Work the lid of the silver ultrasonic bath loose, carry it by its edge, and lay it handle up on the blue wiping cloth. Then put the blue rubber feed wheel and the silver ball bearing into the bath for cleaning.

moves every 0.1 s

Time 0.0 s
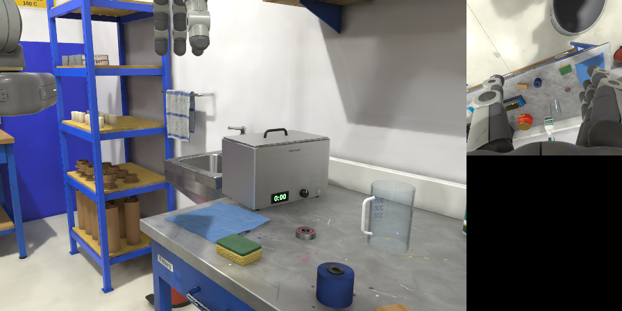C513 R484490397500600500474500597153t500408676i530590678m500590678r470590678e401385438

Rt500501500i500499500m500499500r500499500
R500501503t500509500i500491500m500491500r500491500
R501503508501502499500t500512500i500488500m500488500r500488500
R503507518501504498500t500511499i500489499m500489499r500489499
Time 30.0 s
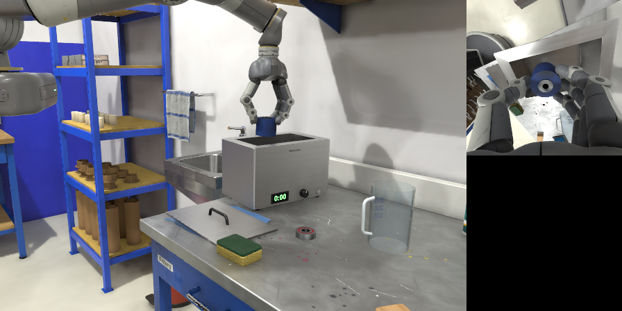C513 R525536544497600498597503523053t500463676i530529677m500540679r470530677e468452466

R500503503i500501500m500490498
R500500500m500489498
Rt500506499
hold
R500500500
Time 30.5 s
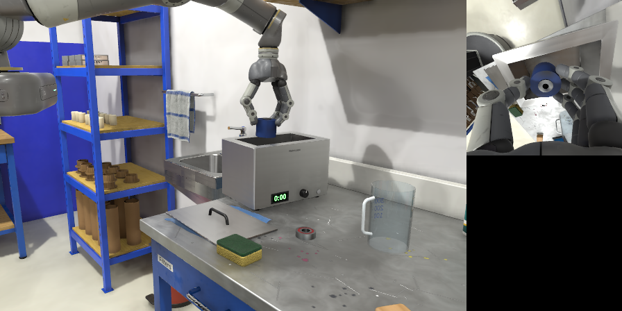C513 R525536544498600499597502523054t500463676i530530677m500539679r470530678e468453467

R500503500
R500509501
R500518501
R500526502
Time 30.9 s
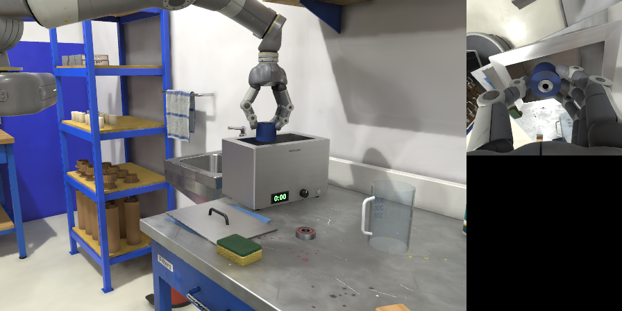C513 R525541545498600499597503523054t500463676i530530677m500539679r470530678e468456468

R500530501500499499500
R499530500
R499530500
R500530500
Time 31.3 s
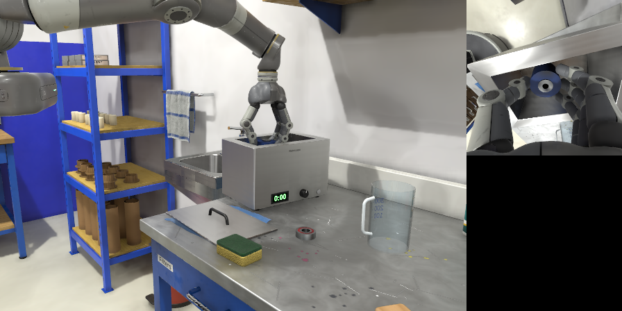C513 R525553545498600499597502524054t500463676i530530677m500539679r470530678e469463468

R500528500
R500523500
R499516500
R499511499
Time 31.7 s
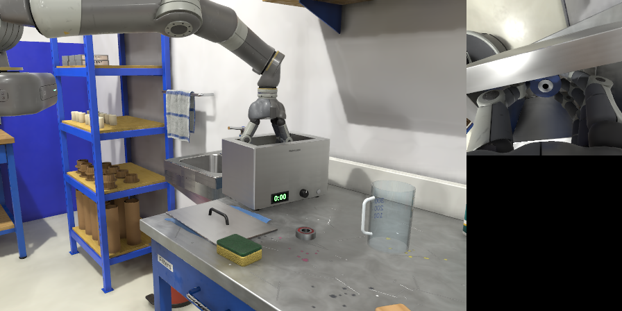C513 R525566545498600499597502524054t500463676i530530677m500539679r470530678e470469470

R500508499
R500507500
R500503500
hold
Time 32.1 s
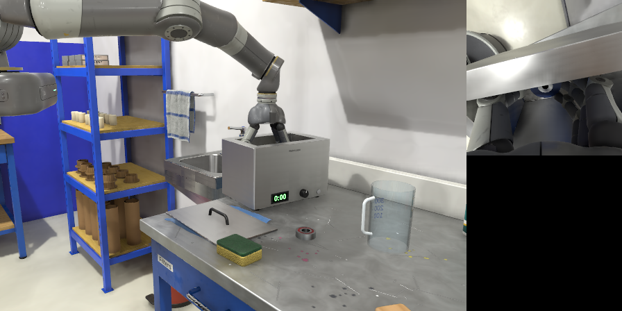C513 R525569545499600499597502524054t500462676i530530677m500539679r470530678e470470470

hold
hold
R500501500t500503499m500494499
Rt500501500m500499500
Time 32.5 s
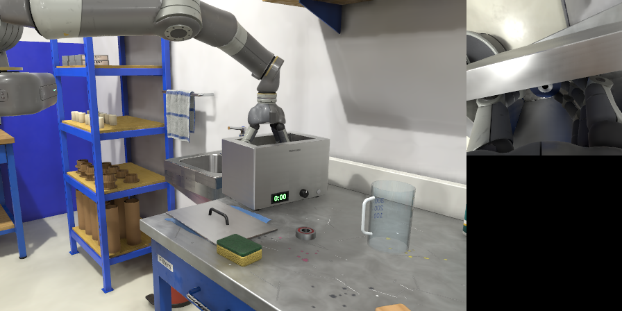C513 R525569545499600499597502524054t500462676i530530677m500539679r470530678e470470470

Rt500499500i500502500m500502500r500502500
Rt500498500i500503500m500503500r500503500
Rt500497500i500505500m500504500r500505500
Rt500493500i500510500m500507500r500511500
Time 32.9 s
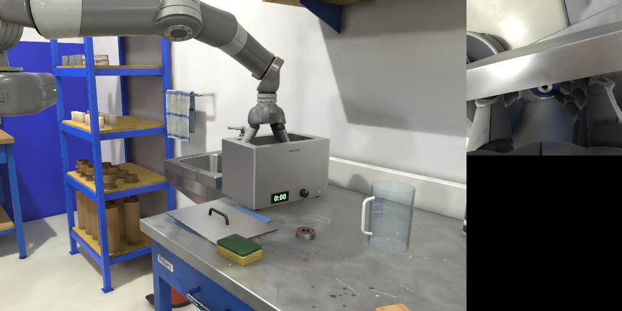C513 R525569545499600499597502524060t500459676i530534677m500542679r470533678e470471470

Ri500510500m500504499r500510500
Rt500496499m500500499r500508500
hold
Ri500502501
R500496500
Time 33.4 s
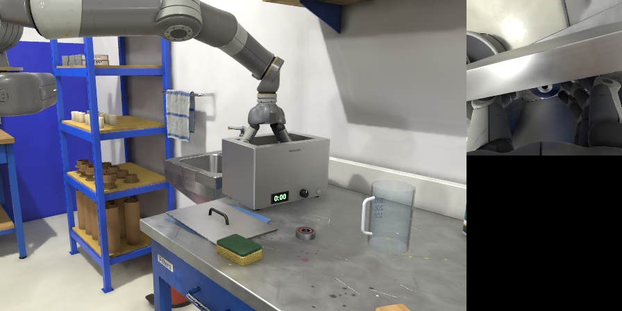C513 R525569545499600499597502524066t500454676i530542678m500544678r470543678e470471470

R500490500
R500480499
R500469499
R500461500
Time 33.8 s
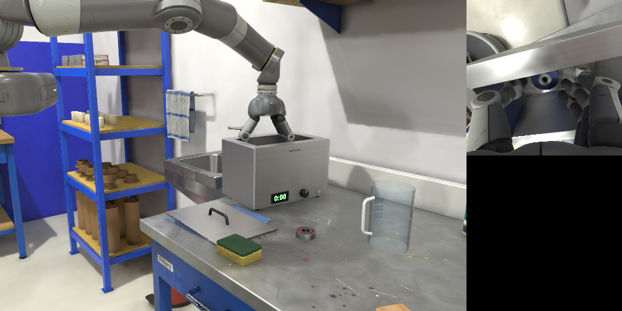C513 R525560545499600499597501524066t500454676i530543678m500544678r470543678e470465468

R500457500
R500459499
R500466496500499501500
R502475488500498501500
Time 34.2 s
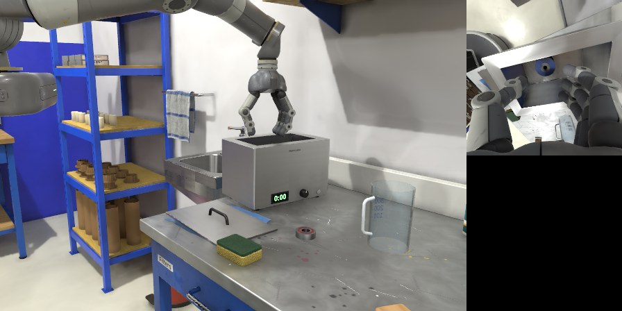C513 R525545544499600499597501524066t500454676i530543678m500544678r470543678e468456467

R505483478500497500500
R506491466500496500500
R508498455500494500500
R509505449501493500500e500503457
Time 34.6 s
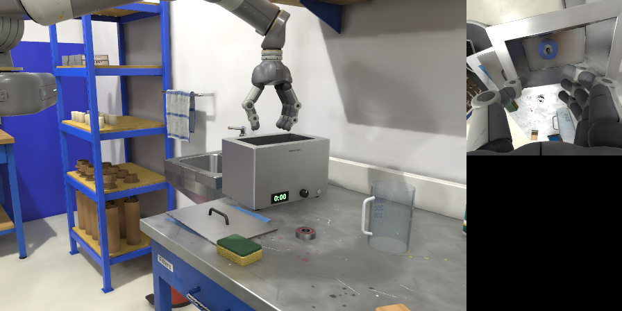C513 R528538530499600499595501531066t500454676i530543678m500544678r470543678e468452454

R509510448501492500500e499508456
R509514447500492500500e497510458
R509515449500491500500
R509517449500490500500
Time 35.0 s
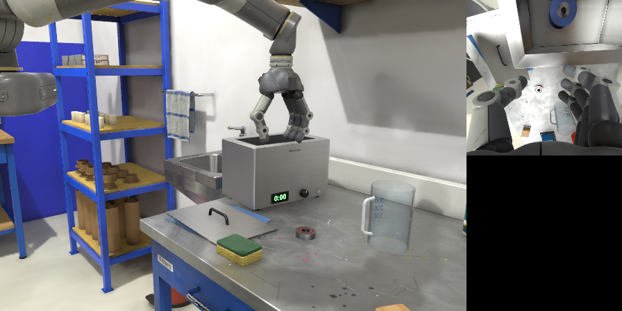C513 R532544507500600500590500543066t500454676i530543678m500544678r470543678e467456435

R510518449500489499500
R511520450501489499500
R512522452501490499500
R512526456500491500500
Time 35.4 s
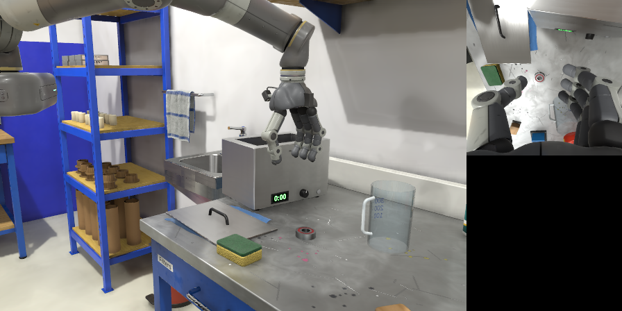C513 R536551487501600502583498556066t500454676i530543678m500544678r470543678e463463420

R513531461500492500500
R512537470500492499500
R510544477500493499500e499533493
R507547485500494499500e500535499
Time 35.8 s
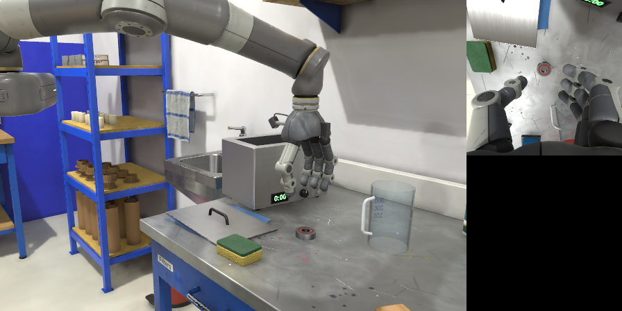C513 R541566471501600502575498567066t500454676i530543678m500544678r470543678e462475415

R505545492499495499500e500532503
R502536497499497498500e501524504
R500524500e499513502
R500512501500499499500
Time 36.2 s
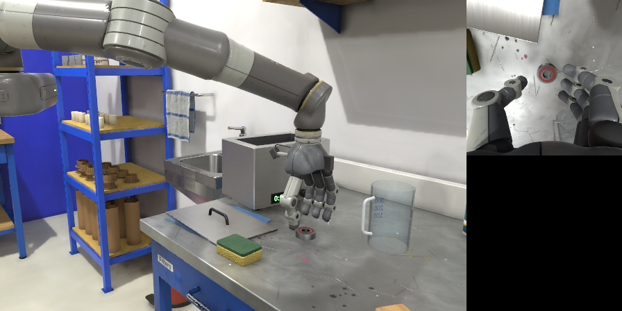C513 R543585468502600502570497571066t500454676i530543678m500544678r470543678e462486416

hold
hold
R500499500
hold
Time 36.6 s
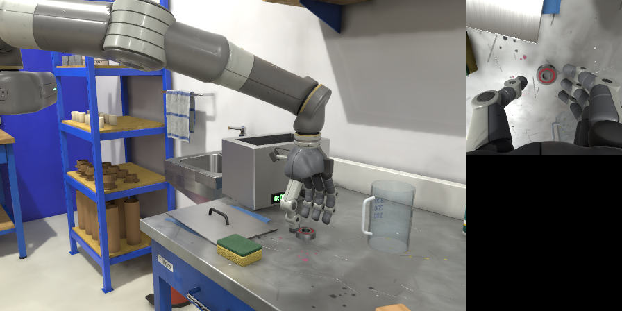C513 R543586468502600502570497572066t500454676i530543678m500544678r470543678e462487417

R500501502
R501501505
R501503506
R500507505
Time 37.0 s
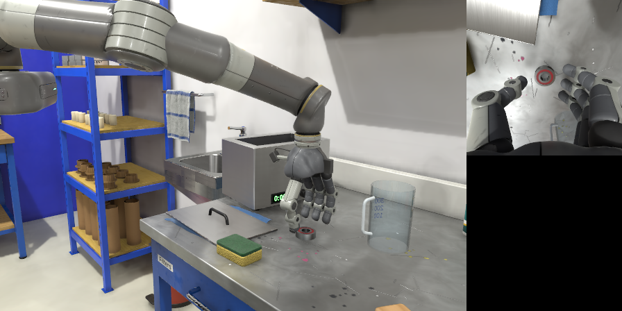C513 R544587469502600502570497572066t500454676i530543678m500544678r470543678e463487418

R500509502
R500509501
R500508500t500508500i500491500m500492500r500492500
R500507500t500512500i500488500m500488500r500488500
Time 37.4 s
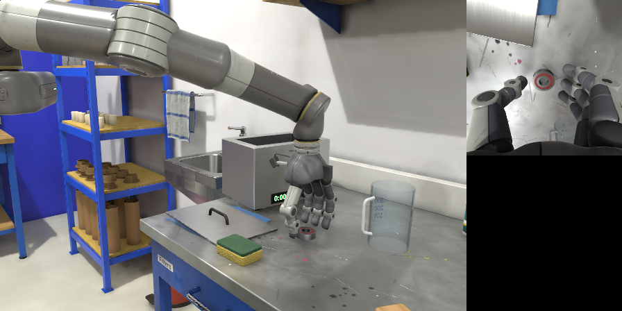C513 R544591470502600502570497572064t500455676i530542678m500542678r470542678e463490419

R500505500t500512500i500488500m500488500r500488500
Rt500512500i500489500m500488500r500489500
Rt500505500i500494500m500495500r500496500
Rt500498500i500496500m500501500r500496500
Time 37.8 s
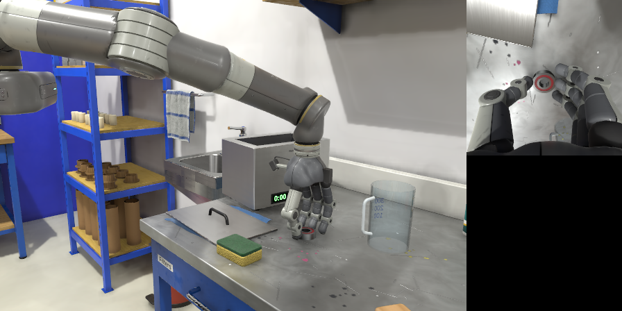C513 R544592470502600502570497572043t500466676i530529678m500532678r470529678e463490420

Rt500507498i500498499m500495499
Rt500515495i500494497m500491497r500494498
Rt500522493i500491497m500487497r500492498
R500497500r500493498
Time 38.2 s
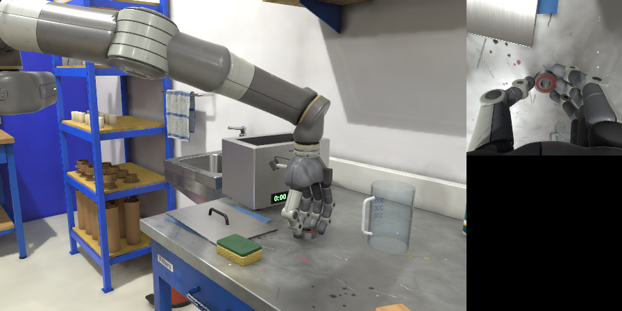C513 R544592470502600502570497572041t500471674i530521676m500535679r470522676e463490420

R500493500i500494499m500482496r500494499
R500488500t500515496m500477494
R499483500m500485497
R500473503t500507499i500500501r500498500
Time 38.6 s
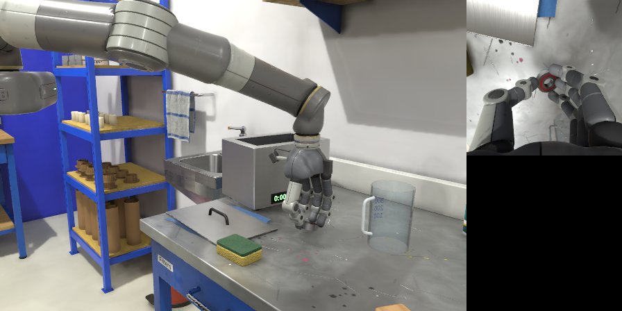C513 R543586470502600502570497572032t500478673i530517675m500532679r470520676e463487418

R501462506t500504499i500502501m500488497r500499500
R501456512t500501501i500504502m500489498r500501501
R501454518t500499501m500491498r500502501e504477506
R501457526t500498501i500504501m500492498r500503501
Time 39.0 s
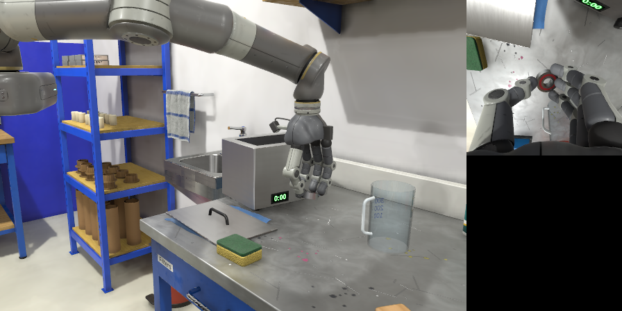C513 R544567476502600502570497572033t500475675i530520677m500531679r470521677e464477419

R501461533t500499500m500494498r500503500
R502465538t500499500i500503501m500495499
R502471542m500496499r500502501
R502476544t500499501i500504501r500503501
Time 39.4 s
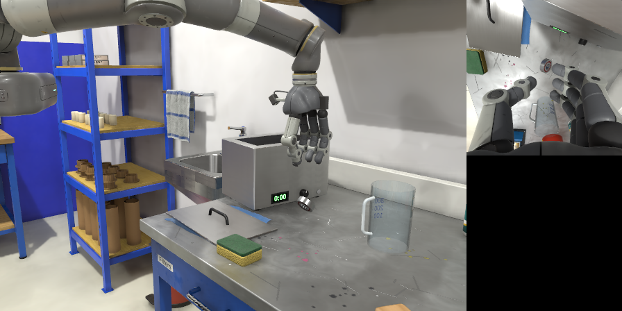C513 R545552494502600502570497572030t500473675i530523678m500526678r470524678e467468429

R502479546
R500480546
R498480547
R496482547
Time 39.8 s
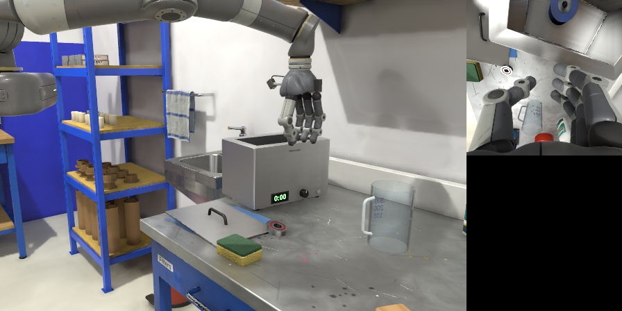C513 R545544512502600502570497572031t500472676i530526678m500526678r470526678e470464446

R494485548
R493488547
R491491546500500500500
R491496541
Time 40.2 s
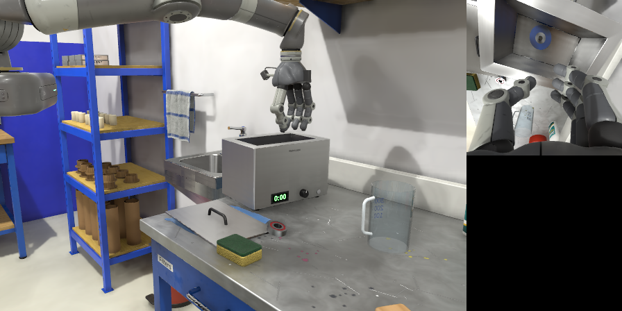C513 R541538535501600502570498572031t500472676i530526678m500526678r470526678e470462463

R493502532
R496507520
R498509509
R499508502
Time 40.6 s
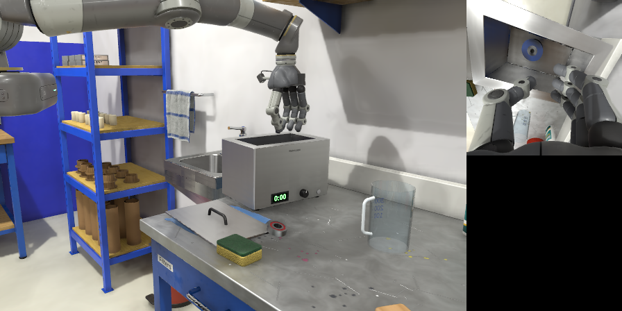C513 R539542543502600501570498571031t500472676i530526678m500526678r470526678e469464472

hold
hold
hold
R500498495t500492500i500508500m500508500r500508500
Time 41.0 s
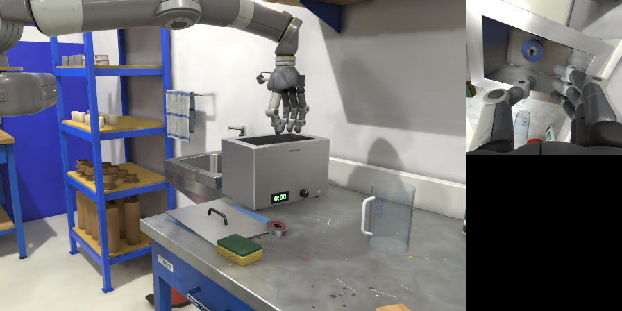C513 R539542543502600502570498572031t500472676i530526678m500526678r470526678e469465472

R500497487t500484500i500517500m500516500r500516500
R500495474500499500500t500484500i500516500m500516500r500516500e503497472
R498495464500498500500
R497497454500497500500
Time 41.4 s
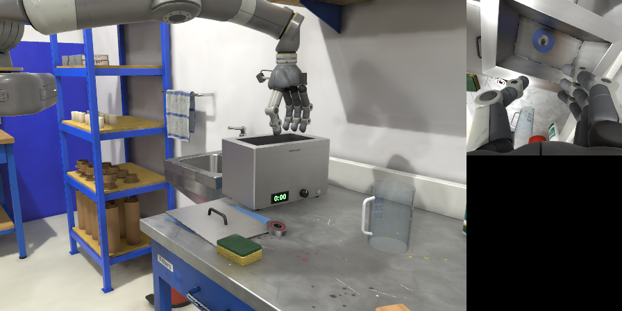C513 R539540530502600502568497573063t500457676i530542678m500542678r470542678e470463460

R496500450500496501500
R494505448500496501500
R493511449500496501500t500499500
R492517451500495501500
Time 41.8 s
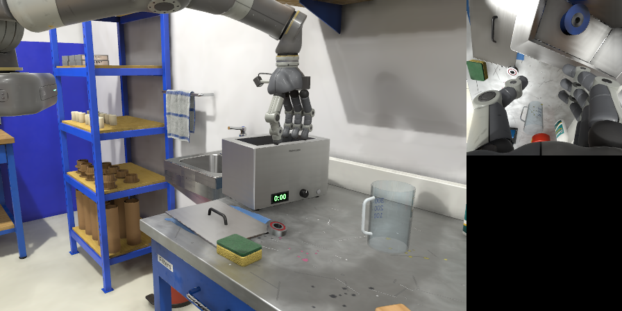C513 R536544508502600502563497577065t500455676i530543678m500543678r470543678e468461437

R491522453500494501500
R490526456500495500500
R490530458500495500500e489518463
R490533461500495501500e489521468
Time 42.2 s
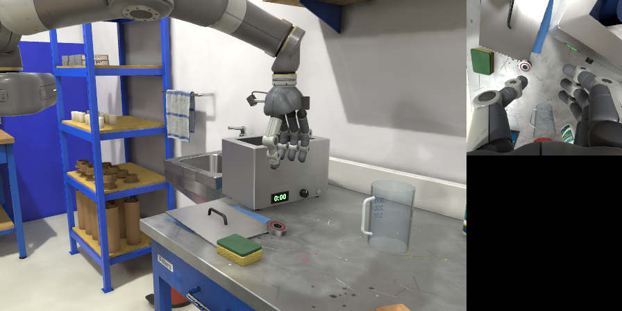C513 R532556488502600503556497583065t500455676i530543678m500543678r470543678e463466419

R490536463500495501500e487522469
R491539466500496500500
R492541471499497500500
R494541480499497500500e493526489
